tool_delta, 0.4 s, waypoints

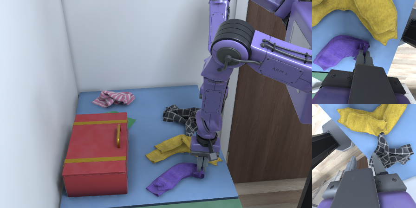R 200 770 1041, 0 100 1, -92 0 39, 48. L 146 862 850, -5 100 0, 100 5 -8, 7. Base. Camera 890, -1 57 82, 100 2 0

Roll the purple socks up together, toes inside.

R501500500500500500500 L498486482465501490499 B500500500
